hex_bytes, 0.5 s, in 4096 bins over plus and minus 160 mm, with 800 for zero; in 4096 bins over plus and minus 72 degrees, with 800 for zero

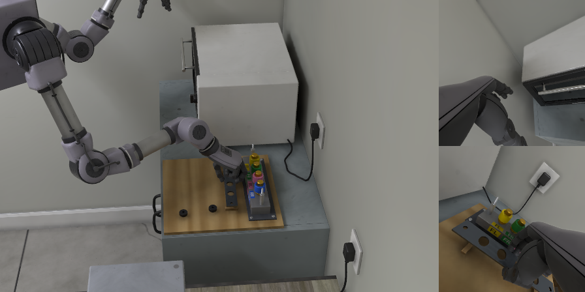R 24 1309 1605, 0 100 0, 100 0 5, 29, tips 15 26 124, 23 70 125, 5 70 125, -11 40 59, -27 37 54. L -241 1026 2212, 0 100 0, -82 0 -57, 96, tips 15 12 123, 26 -105 124, 5 -106 125, -16 -106 122, -40 -102 103. Base. Camera 1354, 0 59 80, 100 0 0

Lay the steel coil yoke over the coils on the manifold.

7E7AF94A980A8027E2DB08008008008008008008008008007FF80B7ED7FF80B7ED800800800800800800000800800800800800800800800800800800800800800800800800800
